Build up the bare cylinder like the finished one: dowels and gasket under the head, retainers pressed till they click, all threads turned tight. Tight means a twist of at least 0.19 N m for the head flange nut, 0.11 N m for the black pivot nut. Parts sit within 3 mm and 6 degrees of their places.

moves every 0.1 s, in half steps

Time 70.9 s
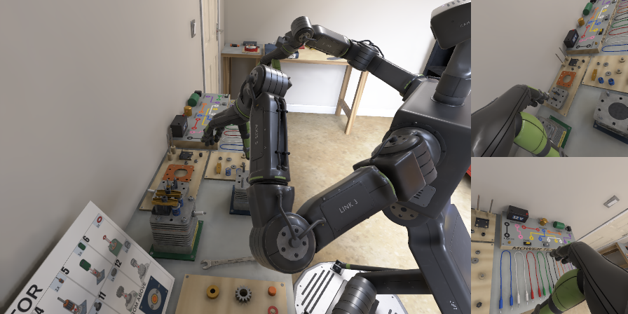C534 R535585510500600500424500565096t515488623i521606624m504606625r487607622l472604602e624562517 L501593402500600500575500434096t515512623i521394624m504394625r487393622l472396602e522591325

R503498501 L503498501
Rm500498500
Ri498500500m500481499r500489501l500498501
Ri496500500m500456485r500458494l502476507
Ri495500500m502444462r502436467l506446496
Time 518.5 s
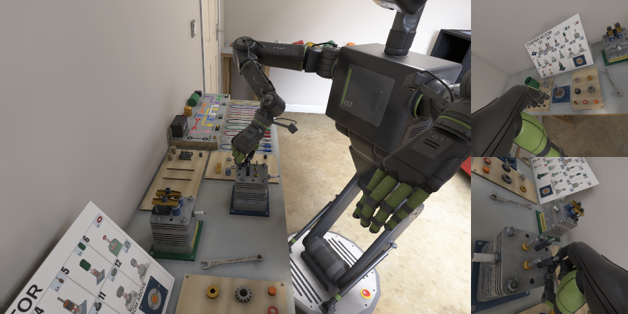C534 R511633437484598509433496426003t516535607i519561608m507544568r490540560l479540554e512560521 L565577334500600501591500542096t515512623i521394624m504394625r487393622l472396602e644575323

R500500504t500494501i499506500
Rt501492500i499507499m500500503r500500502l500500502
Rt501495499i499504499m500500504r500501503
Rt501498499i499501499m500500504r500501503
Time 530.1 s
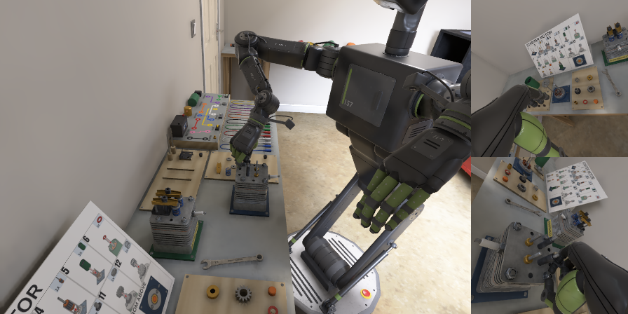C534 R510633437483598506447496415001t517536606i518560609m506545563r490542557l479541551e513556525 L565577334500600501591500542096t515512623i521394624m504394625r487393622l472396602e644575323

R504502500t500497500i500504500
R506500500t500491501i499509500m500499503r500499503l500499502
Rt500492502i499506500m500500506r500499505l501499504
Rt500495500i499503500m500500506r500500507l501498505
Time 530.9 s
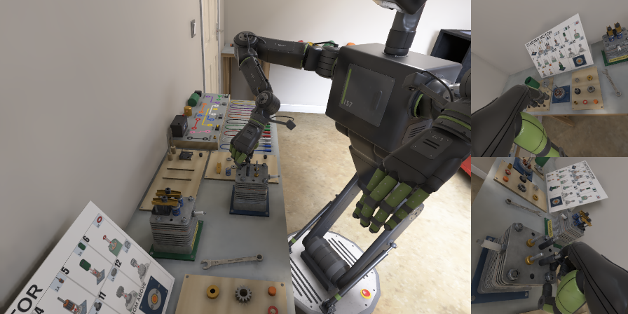C534 R511633437483598506447496415012t517528606i517567608m506543573r490540565l479539559e513557524 L565577334500600501591500542096t515512623i521394624m504394625r487393622l472396602e644575323

R500498502500496500500
R502498502500478500500
R502500502500458500500e509476522
R500500502500454500500
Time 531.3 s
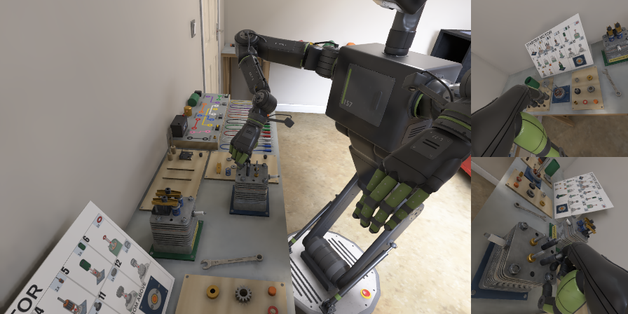C534 R511633437482598503462496408012t517528606i517567608m506544574r490540566l479539559e514554527 L565577334500600501591500542096t515512623i521394624m504394625r487393622l472396602e644575323

R500498502500462500500e508488514
R502498502500478500500
R502498502
hold
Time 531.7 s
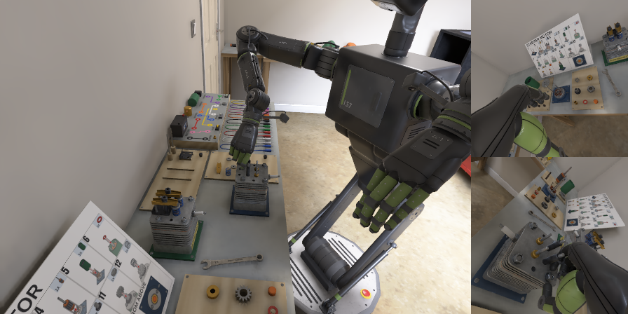C534 R511633437482598500479496402012t517528606i517567608m506544574r490540566l479539559e515552529 L565577334500600501591500542096t515512623i521394624m504394625r487393622l472396602e643576323

hold
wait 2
Rt500505500i501494499
hold
hold
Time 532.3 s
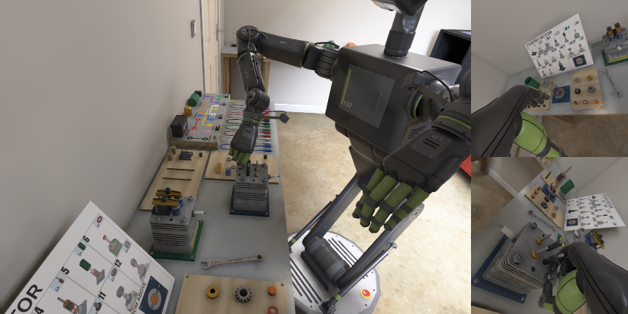C534 R511633437482598500479496402007t517531606i518562608m506544574r490540566l479539559e515552529 L565577334500600501591500542096t515512623i521394624m504394625r487393622l472396602e643576323

Ri500495500
Ri500495500
Rt500501500i500500501
R502500504500510500500t500503500i500501500
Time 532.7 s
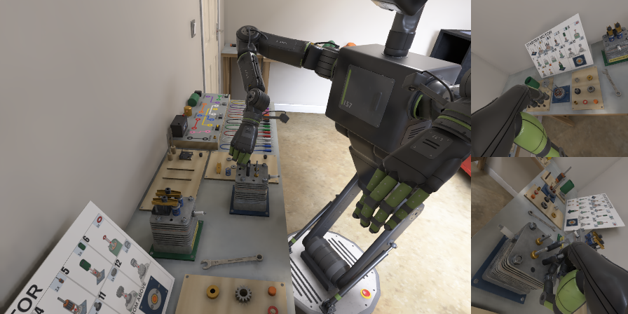C534 R511633436482598500479496402004t517533606i518559608m506544574r490540566l479539559e515552529 L565577334500600501591500542096t515512623i521394624m504394625r487393622l472396602e643576323

R502500504500518500500t500504500
R500500504500522500500t500499500i500498499
R500500502500522500500t501502499i501494498m500500499
R502500502500524500500t501501498r500500499l500501499
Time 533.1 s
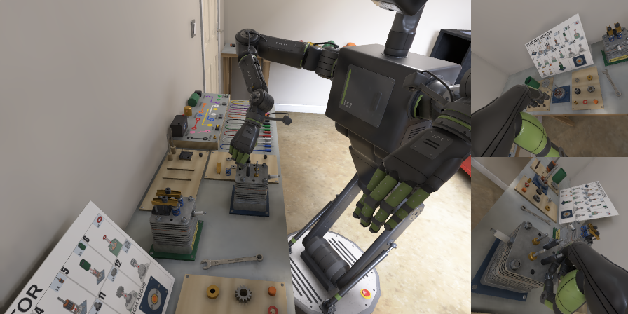C534 R511633437482598503464496407003t517534606i518560608m506544574r490540566l479539559e514555528 L565577334500600501591500542096t515512623i521394624m504394625r487393622l472396602e643576323

R502500504500524500500t501503498m500500498r500500498
R502500504500522500500t501504498l500501498
R502500504500522500500t501505498i501495498m500500498r500501498
R502500504500524500500i501494497
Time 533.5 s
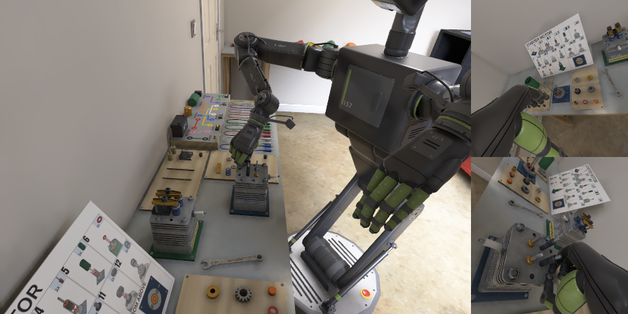C534 R511633437483598506448496414003t517534606i519560608m506544572r490540564l479540557e513558525 L565577334500600501591500542096t515512623i521394624m504394625r487393622l472396602e643576323

R502500504500522500500
R500500504500512500500t501506497i501492496m500500499l500500499
hold
Rt501508497i501491496m500500499r500500499
hold
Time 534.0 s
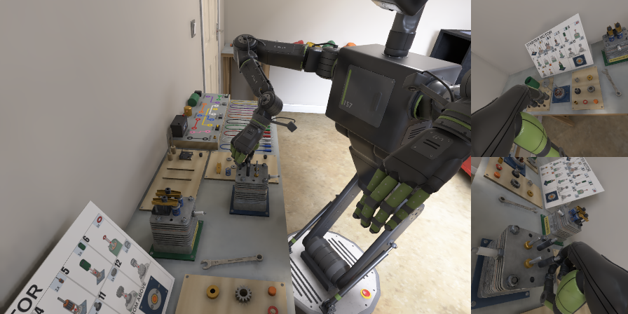C534 R511633437484598507440496420002t517534606i518560608m506544570r490541562l479540556e512559523 L565577334500600501591500542096t515512623i521394624m504394625r487393622l472396602e643576323

Rt502509496i502490495m500500499
R500500506
R498500508t502510495i502489494r500500499
R496500508
R496500508t501511494i502488493m500500499l500500499
R496500508500502500500
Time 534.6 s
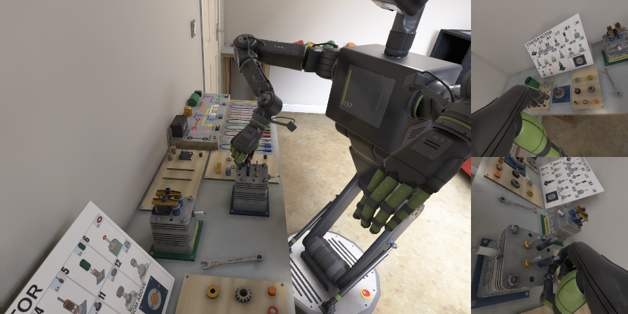C534 R511633437484598507440496420002t518535606i518560608m506544569r490541561l479540556e513559523 L565577334500600501591500542096t515512623i521394624m504394625r487393622l472396602e643576323

Rt501512493i503487492
hold
Rt501513493i502485492r499501499
Rt500510495i499488493r500500499
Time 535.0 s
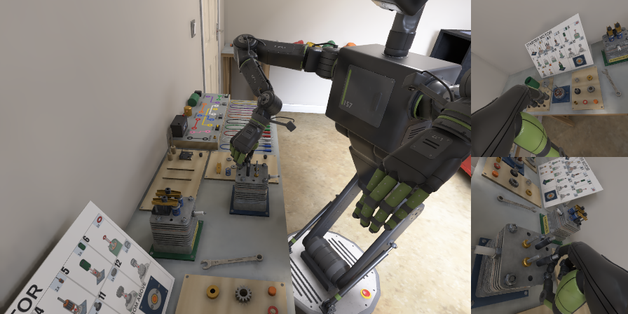C534 R510633437484598507439496421002t519535606i522560608m506544568r490541561l479540555e513559524 L565577335500600501591500542096t515512623i521394624m504394625r487393622l472396602e643576323

R502500504t500503499i499495498r500499500
R502500504t501499500i500501500r500500501
R502500504t501496501i501503500
R504500502t500494501i500505500
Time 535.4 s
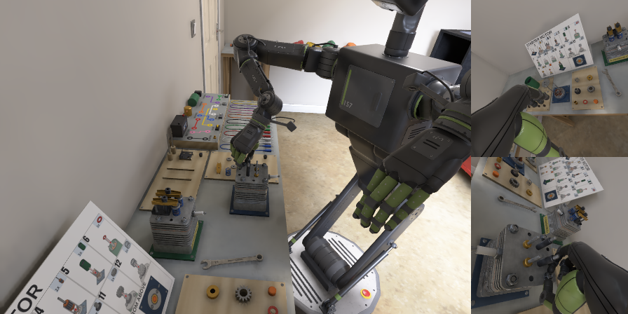C534 R511633437484598507439496421004t518533606i520561608m506544568r490541561l479540555e513559523 L565577334500600501591500542096t515512623i521394624m504394625r487393622l472396602e643576323

Rt499493501i499506500m500500503r500500502l500500502
Rt499497500i498505500m500500504r500499503l500499502
Ri498502500m500500504r500499503l501499503
Rm500500503r500500503l501499503
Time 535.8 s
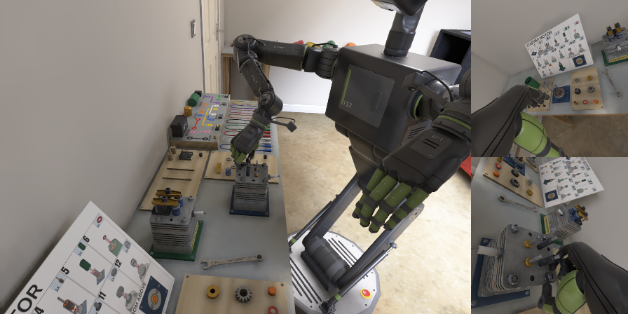C534 R511633437484598507439496421012t517528607i518567608m506544572r490540565l479539558e512559523 L565577334500600501591500542096t515512623i521394624m504394625r487393622l472396602e643576323

hold
Rr500500501
Rm500500501
hold
Ri499500500
hold
R500496502
R500482502
R502466502e502474504
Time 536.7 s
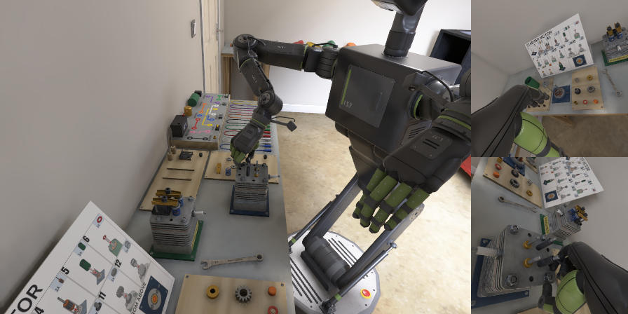C534 R511632437484598507440496420012t517528606i517566608m506544574r490540566l479539559e513558523 L565577334500600501591500542096t515512623i521394624m504394625r487393622l472396602e643576323

R502448504e506464504
R502438500500496500500e508460510
R500444488500476500500e510464514
R499454474500452500500e510466514
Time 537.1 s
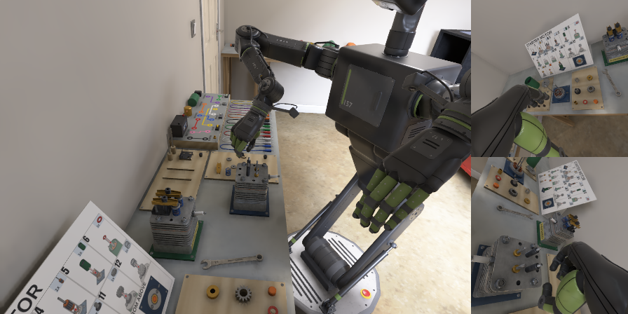C534 R511620436484598506446496416012t517528606i517566608m506544574r490540566l479539559e514550525 L565577334500600501591500542096t515512623i521394624m504394625r487393622l472396602e644575323

R497476464500438500500e506474504
R497494460500434500500
R497500462500438500500
R497498468498442500500e499470470
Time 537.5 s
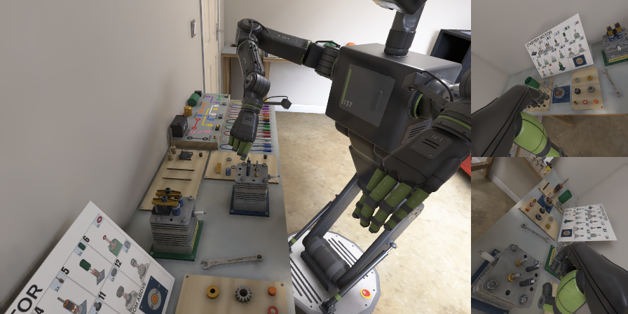C534 R510618427482598499489497401012t517528606i517566608m506544574r490540566l479539559e515545524 L565577334500600501591500542096t515512623i521394624m504394625r487393622l472396602e644575323

R497500470498446500500e495484470
R497498470498448502500e487526478
R499500472500450500500e481564485
R499514476500454500500e483574485
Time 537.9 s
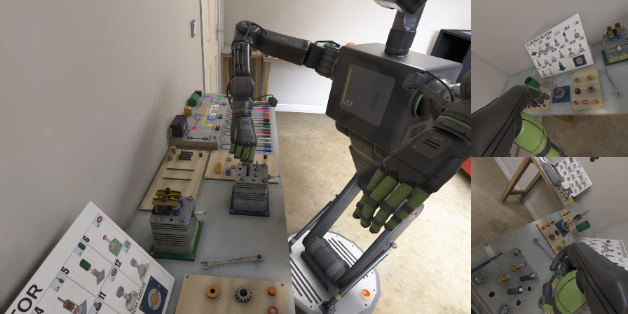C534 R509618420484598492528497404012t517528606i517566608m506544574r490540566l479539560e512549519 L565577334500600501591500542096t515512623i521394624m504394625r487393622l472396602e644575323

R499536480498460500500e485574472
R502544488498472500500e491552478
R500540496e496530486 Le498500500
R502530502
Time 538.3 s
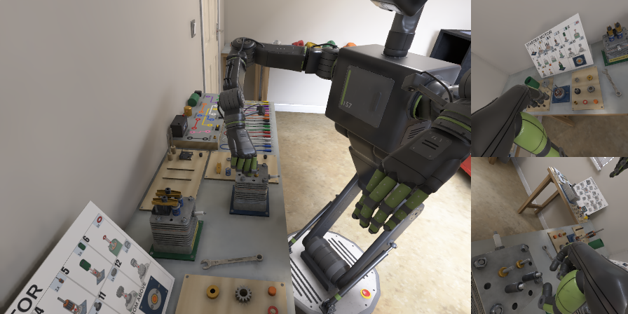C534 R509627416486598489546496412012t517528606i517566608m506544574r490540566l479539560e510560515 L565578334500600501591500542096t515512623i521394624m504394625r487393622l472396602e644576323

hold
hold
hold
R500506504
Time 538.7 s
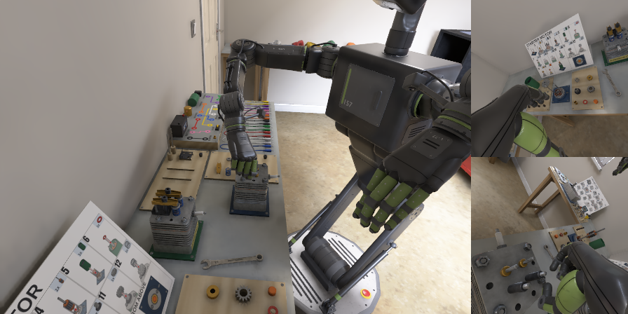C534 R509628416486598488546496411012t517528606i517566608m506544574r490540566l479539560e510561514 L565577334500600501591500542096t515512623i521394624m504394625r487393622l472396602e644575323

R500514502502498500500
R500516502
R502512502
R502512504
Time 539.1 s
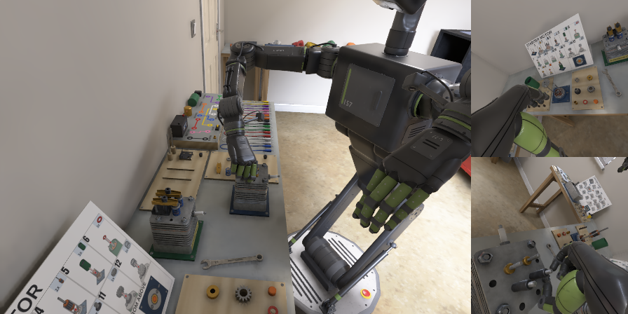C534 R509631416486598489547497412012t517528606i517566608m506544574r490540566l479539560e510563513 L565577334500600501591500542096t515512623i521394624m504394625r487393622l472396602e644575323

R502510504
R502506502
hold
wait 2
Rt500505500i500495500
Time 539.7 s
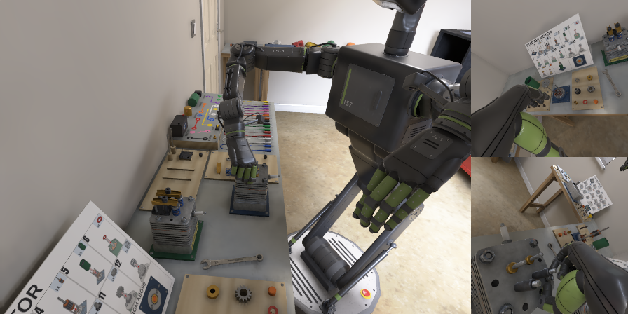C534 R509633416486598489547497412012t517528606i517566608m506544574r490540566l479539560e510564513 L565577334500600501591500542096t515512623i521394624m504394625r487393622l472396602e644575323

hold
Ri500495500
R500498502500502502500i500495500
R500498502500514502500i501495500
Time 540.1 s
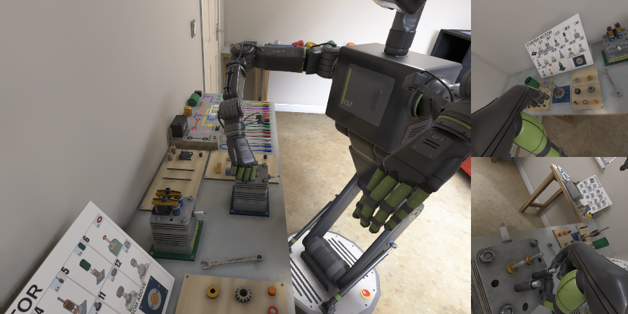C534 R509633416485598489547497412004t517533607i518561608m506544574r490540566l479539560e510563513 L565577334500600501591500542096t515512623i521394624m504394625r487393622l472396602e644575323

R500498504500526500500t500497500i501495500
R500500504500530500500t501503498i501495497
R500500506500530500500t502517491i503483489m500500497r500500498l500501498e502466494
R500500506500532500500t504527482i506475479r500500497l500500497 Le496500500
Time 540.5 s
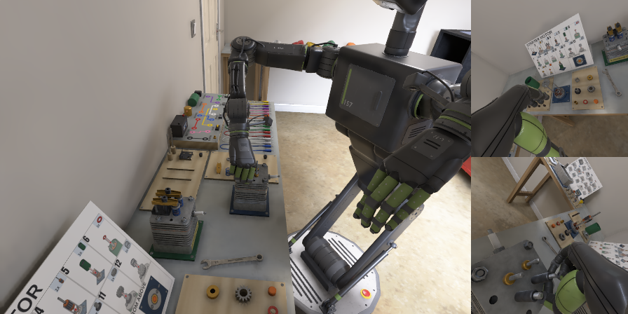C534 R509633416484598493528497404002t518534606i519558608m506544574r490540566l479539559e510557513 L565577334500600501591500542096t515512623i521394624m504394625r487393622l472396602e644576323

R500498506500530500500t505529479i507472476m500500497l501500497
R500500506498518500500t505530478i506471475m500500497r500500497l501500497
R500500506t506530477i507471475m500500497r500500497
R500500504m500500497l500500498
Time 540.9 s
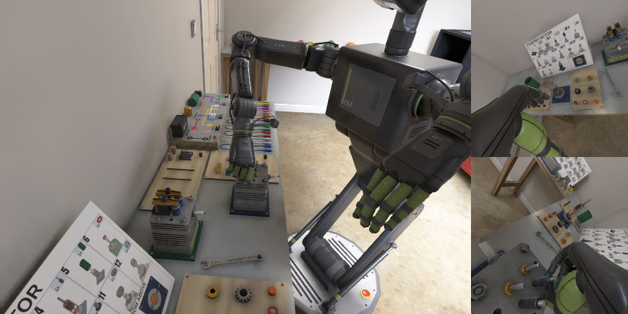C534 R509633416483598494514496401001t516536606i518560609m506544570r490540562l479539555e510554512 L565577334500600501591500542096t515512623i521394624m504394625r487393622l472396602e644575323

Rm500500497r500500497l500500498
R500500502502502500500
R500500504502510500500m500500497r500501497l500501498
R500500504500518500500
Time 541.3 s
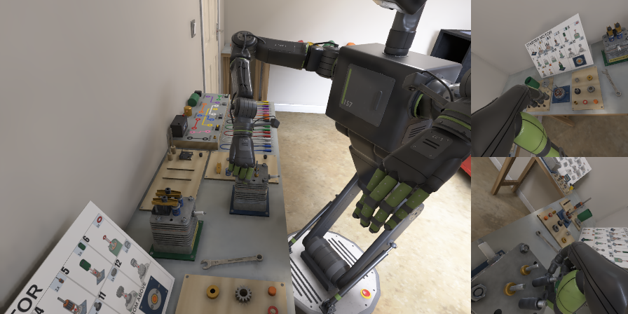C534 R509633416483598495511497401001t516536607i518560609m506544566r490540559l479539553e510554512 L565577334500600501591500542096t515512623i521394624m504394625r487393622l472396602e644575323

R500500504500514500500m500500497l500501498
Rm500501498r499501498l500501499
hold
hold
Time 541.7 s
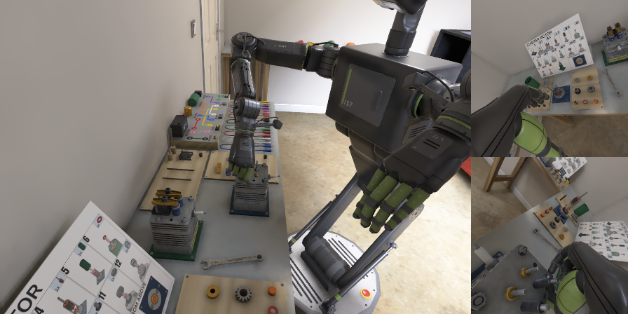C534 R509633416483598496506497400002t515536607i518560609m506545563r490541556l478541551e510555513 L565577334500600501591500542096t515512623i521394624m504394625r487393622l472396602e644575323

R500500504500508500500t508528476m500501499r500502499l500501499
R498500504500516502500
hold
R500500502500504500500
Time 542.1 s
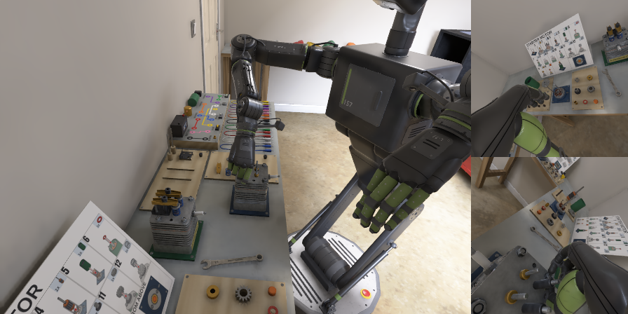C534 R509633416482598497499497400002t515536606i518560609m506546563r490543556l478542551e510557513 L565577334500600501591500542096t515512623i521394624m504394625r487393622l472396602e644575323

hold
R500500502500502500500
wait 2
Rt506523483i505475482
Rt502509495i501490495
Rt500499500i500501500
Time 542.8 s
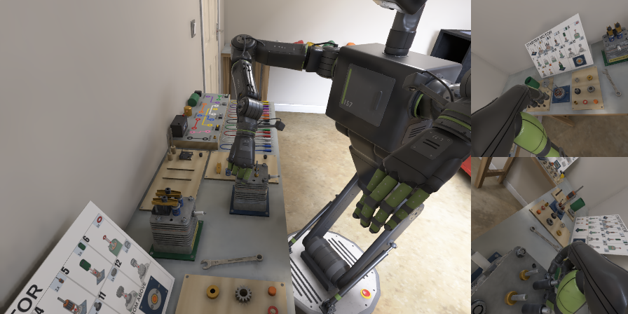C534 R509633416482598497498497400002t515535606i518559609m506546563r490543556l478542551e510557513 L565577334500600501591500542096t515512623i521394624m504394625r487393622l472396602e644575323

Rt500497500i500504500
Rt501495501i500506500
Rt502491501i499508499m500499505r500498504l500498504
Rt502494500i499505500m500499506r500499505l501497505
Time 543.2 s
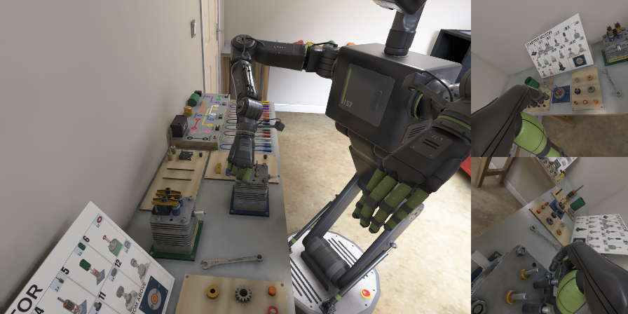C534 R509633417482598497498497400012t516529607i518567608m506545565r490542558l478540552e510557513 L565577334500600501591500542096t515512623i521394624m504394625r487393622l472396602e644575323

Rt501497500i499501500m500500506r500498508l501499504
Rt501500500m500500506l501499505
Rt501501500m500499505r500500502l500500502
Rm500499504r500500502l500500502
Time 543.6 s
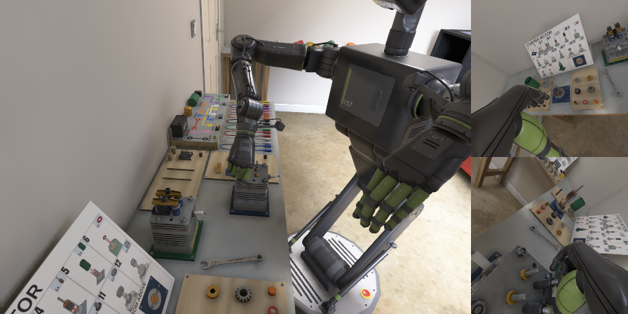C534 R509633416482598497498497400013t517528607i517567608m506544572r490541564l478539557e510557513 L565577334500600501591500542096t515512623i521394624m504394625r487393622l472396602e644575323

Rl500500502
Rm500500501
Rm500500501r500499501
hold
R502498504500496500500
R502498504500482500500e502474492
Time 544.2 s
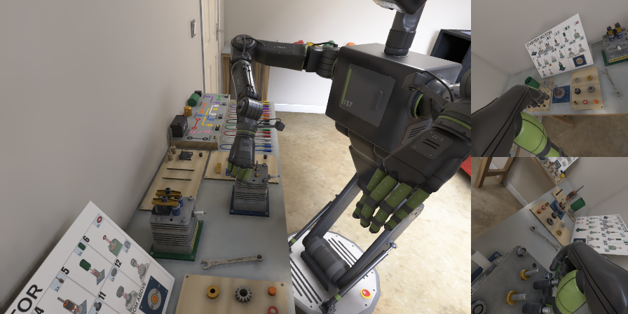C534 R509633417482598497499497400012t517528607i517567608m506544574r490540566l478539559e510557513 L565577334500600501591500542096t515512623i521394624m504394625r487393622l472396602e644575323

R502498502500468500500
R500496502500460500500
R498496502500458500500
R500498502498454500500
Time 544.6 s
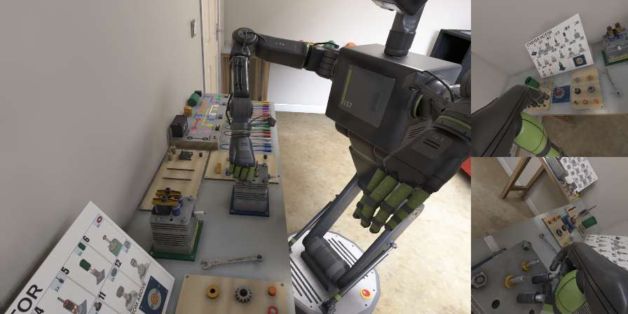C534 R509633416483598493526498404012t518528607i517566608m506544574r490540566l478539559e510552511 L565577334500600501591500542096t515512623i521394624m504394625r487393622l472396602e644575323

R504500504498456498500
R504498504500474498500
R504498502500490500500
hold
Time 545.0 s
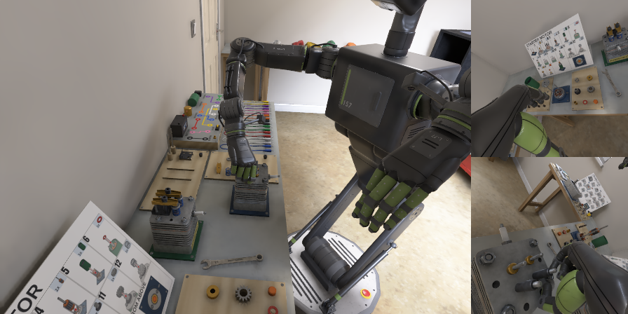C534 R509633416486598489545497411012t518528607i517566608m506544574r490540566l478539559e510559512 L565577335500600501591500542096t515512623i521394624m504394625r487393622l472396602e644575323

R502498502
hold
Rt500505500i501494500
hold
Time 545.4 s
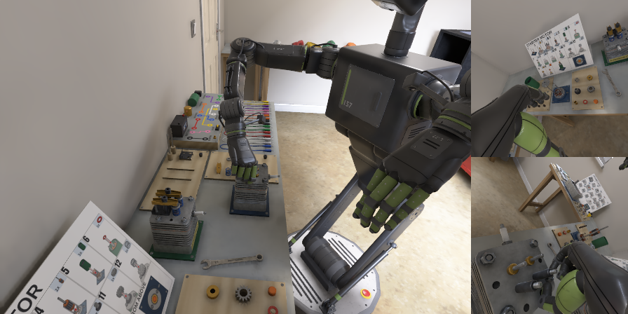C534 R510633416486598489546497411009t518530607i518564608m506544574r490540566l478539559e510560512 L565577334500600501591500542096t515512623i521394624m504394625r487393622l472396602e644575323

Ri501494500
R502498502i501494499
Ri501494500
Rt500501499i500499499
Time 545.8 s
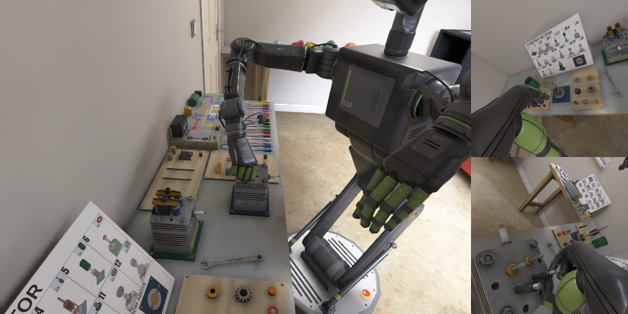C534 R510633416486598489546497411003t518533607i519559609m506544574r490540566l478539559e510559512 L565577334500600501591500542096t515512623i521394624m504394625r487393622l472396602e644575323

Rt500500499i500497498
Rt502514492i503485490m500500498r500501498l501500499
Rt504524484i506475482m500500497r500500497l501500497
Rt504529479i507471476m500500497r500500497
R500498504500504500500m500500497r500500497l501500497
